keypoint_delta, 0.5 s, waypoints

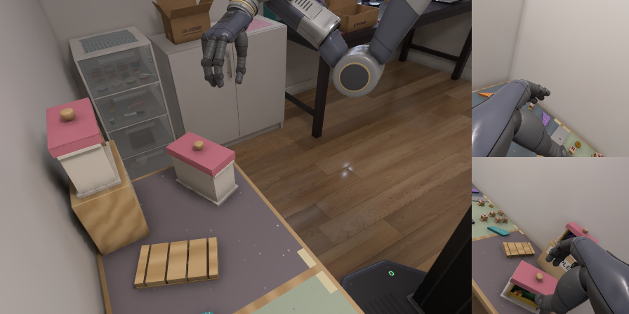R -36 263 582, -9 94 -33, -60 -31 -74, 55, tips 15 11 124, 23 81 125, 6 82 125, -10 40 66, -22 39 60. L 214 240 -56, -86 50 3, 11 13 99, 96, tips 15 12 123, 21 -106 124, 4 -106 125, -13 -107 122, -28 -104 102. Base. Camera 511, -5 63 77, 100 8 0

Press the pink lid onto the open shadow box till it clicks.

done
